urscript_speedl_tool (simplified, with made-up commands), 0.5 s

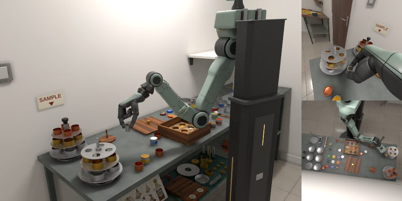R -131 456 1138, -6 93 -37, -99 -2 12, 6, tips 21 38 148, 21 74 150, 8 54 75, -13 52 67. Camera 657, -1 28 96, 100 4 0

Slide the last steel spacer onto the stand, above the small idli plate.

speedl(in_tool([0.172, 0.143, 0.032, -0.19, 0.01, 0.57]), a=5)
rq_move(255)
set_thumb([-0.002, -0.002, 0.000])
set_index([0.000, 0.000, 0.000])
set_middle([0.000, 0.000, 0.000])
set_ring([0.000, 0.000, 0.000])
